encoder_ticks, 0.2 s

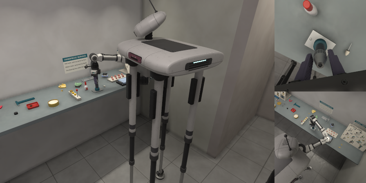R joints 26 94 -79 109 97 -99 -152, 648 225 942, 0 0 -100, 83 -56 0, 36. Torso joints 593. Base. Camera -812 691 1595, 76 -47 -45, -52 -85 1
2340,3115,1149,3288,3156,918,321,36,593,0,0,2048

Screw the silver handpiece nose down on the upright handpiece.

2340,3115,1149,3288,3156,918,323,21,593,0,0,2048
